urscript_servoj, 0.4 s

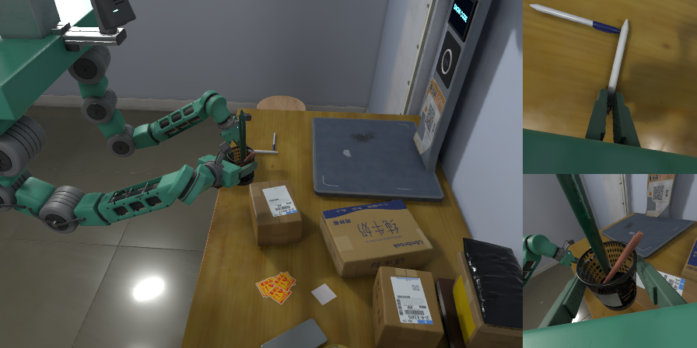R joints 3 -30 82 64 89 -92 151, 534 -60 239, 46 83 -31, 88 -48 0, 75. L joints 10 -3 6 114 151 107 137, 505 300 2, 50 -1 -87, -2 -100 0, 11. Torso joints 132. Base. Camera 659 -985 963, -6 77 -64, 100 7 0
servoj([0.0593, -0.5227, 1.4239, 1.1222, 1.5574, -1.6003, 2.6292]) # right
rq_move(70) # right
servoj([0.1696, -0.0471, 0.1025, 1.9897, 2.6424, 1.8602, 2.3843]) # left
rq_move(228) # left
set_torso([0.132])
set_base([0.000, 0.000, 0.0000])

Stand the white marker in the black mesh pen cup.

servoj([0.0593, -0.5213, 1.4233, 1.1212, 1.5578, -1.5994, 2.6284]) # right
rq_move(85) # right
servoj([0.1710, -0.0430, 0.1333, 2.0116, 2.6043, 1.9386, 2.3495]) # left
rq_move(255) # left
